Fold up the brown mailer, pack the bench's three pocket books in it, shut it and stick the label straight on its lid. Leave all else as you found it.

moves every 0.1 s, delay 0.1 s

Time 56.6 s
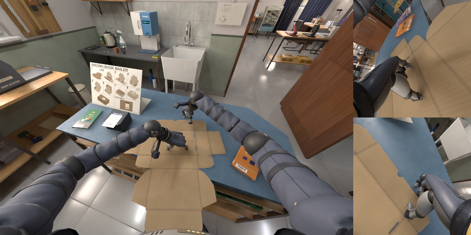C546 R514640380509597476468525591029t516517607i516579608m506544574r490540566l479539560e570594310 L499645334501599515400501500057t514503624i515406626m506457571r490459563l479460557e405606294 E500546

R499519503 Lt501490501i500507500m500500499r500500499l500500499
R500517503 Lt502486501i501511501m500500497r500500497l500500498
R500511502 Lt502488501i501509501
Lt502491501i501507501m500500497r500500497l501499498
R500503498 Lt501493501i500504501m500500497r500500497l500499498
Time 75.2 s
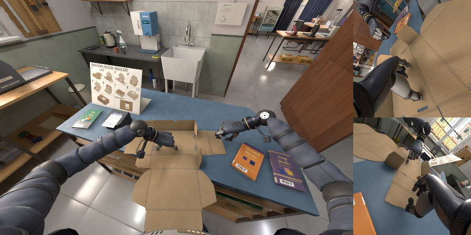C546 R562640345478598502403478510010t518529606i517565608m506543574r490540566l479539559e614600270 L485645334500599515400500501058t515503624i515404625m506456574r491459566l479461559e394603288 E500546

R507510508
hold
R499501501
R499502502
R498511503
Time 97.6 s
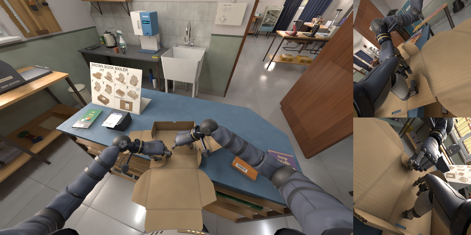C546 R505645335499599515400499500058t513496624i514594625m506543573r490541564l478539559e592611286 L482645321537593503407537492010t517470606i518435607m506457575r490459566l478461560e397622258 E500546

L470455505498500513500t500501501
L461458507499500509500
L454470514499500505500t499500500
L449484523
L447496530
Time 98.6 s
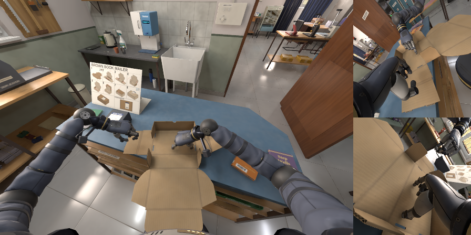C546 R505645335499599515400499500058t514496624i514594625m506543573r490541564l478539559e592611286 L438630340521598501403521492011t517471607i518435607m506457575r490459566l478461560e381605268 E500546

L472534525
L487518513
L497506505
hold
hold
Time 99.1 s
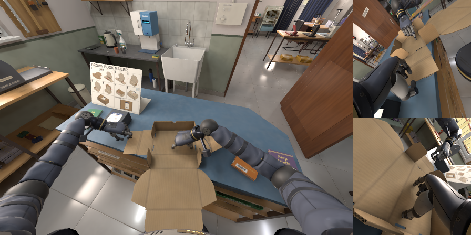C546 R505645335499599515400499500058t514496624i514594625m506543573r490541564l478539559e592611286 L426643349521598501403522492011t517471607i518435607m506457575r490459566l478461560e385606273 E500546

L503511503
L504520503
L503520502
L501513502
L500507502
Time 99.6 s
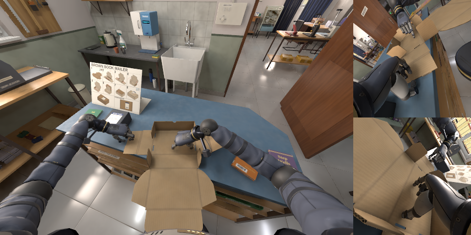C546 R505645335499599515400499500058t514496624i514594625m506543573r490541564l478539559e592611286 L427648349521598501403521492011t517471607i518435607m506457575r490459566l478461560e387608273 E500546

L501506502
L504506502
L508506502
L511506502
L511506501
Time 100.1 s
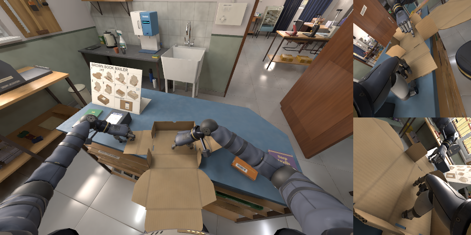C546 R505645335499599515400499500058t513496624i513594625m506543573r490541564l478539559e592611286 L429649350520598502402520492010t517471606i518435607m506457575r490459566l478461560e387608274 E500546

L509506501
L508506501t501499500
L508503502
L508500501
L508496501t502497499
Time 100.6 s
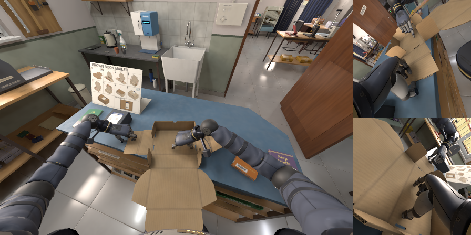C546 R505645335499599515400499500058t513495623i513594625m506543573r490541564l478539559e592611286 L430648350520598502402520491013t517474607i518435607m506457575r490459566l478461560e388608274 E500546

L509492501t502495498
L510489501t502494496
L513487501t502492495
L517485501t502490494
L521484501t502489494
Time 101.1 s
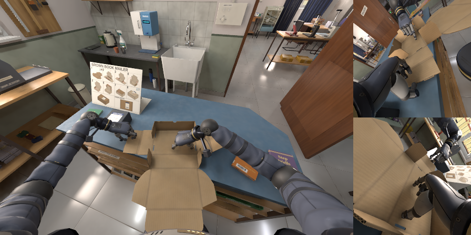C546 R505645335499599515400499500058t514495623i514593625m506543573r490541564l478539559e593611286 L432643349520598502402520491016t517477609i518435607m506457575r490459566l478461560e387607274 E500546

L528485501
L533488501t502488496
L535493501499501498500
L534493501499501495500
L530484501500500490500t502500503
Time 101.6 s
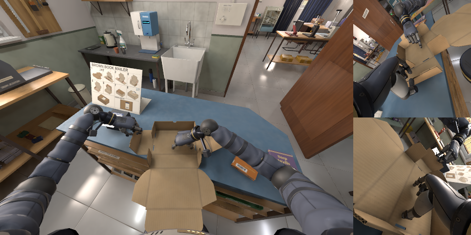C546 R505645335499599515400499500058t513495624i513594625m506543573r490541564l478539559e592611286 L443633350521598502403522492004t517465600i518435607m506457575r490459566l478461560e388607277 E500546

L529472502501500485500t501502503
L530469502501500483500t500504503
L529472502501500484500t499506503
L513472502500500491500t499505502
L493470502500500497500t499503501
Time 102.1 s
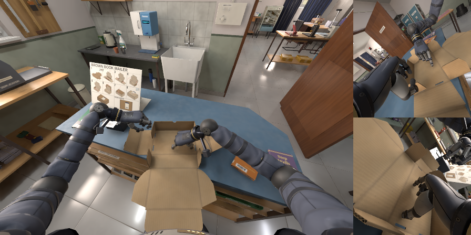C546 R505645335499599515400499500058t514496624i514594625m506543573r490541564l478539559e592611286 L460619349544590504411545493007t519468605i518435607m506457575r490459566l478461560e394611278 E500546

L478471503
L472475503
L480485503
hold
hold
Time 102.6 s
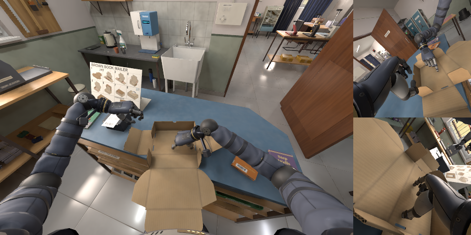C546 R505645335499599515400499500058t514495624i514594625m506543573r490541564l478539559e592611286 L451605349547588504412547493010t518471606i518435607m506457575r490459566l478461560e390606280 E500546

L500502503
hold
hold
L478517504500492497500
L456532504501483494500
L446539503501480493500
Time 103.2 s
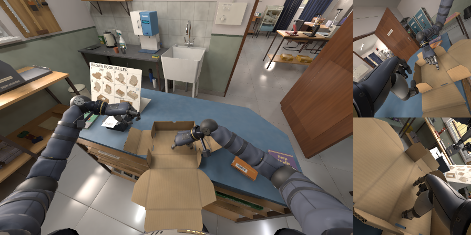C546 R504645335499599515400499500058t514496624i514595625m506543573r490541564l478539559e591610286 L445609349549587508414549486010t518471606i518435607m506457575r490459566l478461560e388607277 E500546

L450540503502481494500
L466543504502487493500
L482545503503493492500
L497542503502497493500
L506535503502499496500
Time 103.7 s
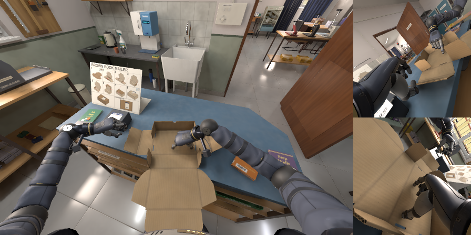C546 R505645335499599515400499500058t514495624i514594625m506543573r490541564l478539559e592611286 L427631351557579525428562469010t518471606i518435607m506457575r490459566l478461560e388615258 E500546

L512525502501500498500
L515517502
L516513502
L516509502
L516496502499500502500
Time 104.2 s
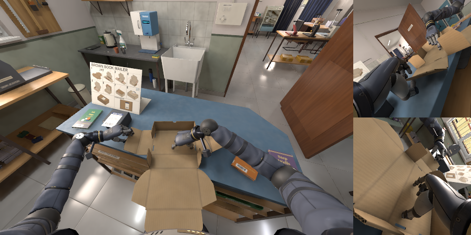C546 R505645335499599515400499500058t514495624i514594625m506543573r490541564l478539559e592611286 L434641351559576526430564469010t518471606i518435607m506457575r490459566l478461560e394621257 E500546

L517483503498500504500
L520474503497500507500
L525469503496500509500
L532469503495500510500
L538472504495500509500m500501498
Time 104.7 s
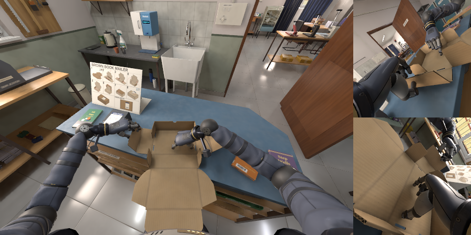C546 R505645335499599515400499500058t514495623i513594625m506543573r490541564l478539559e592611286 L447628351547585521421552466015t516475609i518435607m506455576r490459566l478461560e391617261 E500546

L542477504496500505500m500501498
L539479503t501497498m500501499
L518475502
L494470502t500499500
L476469503t500501500
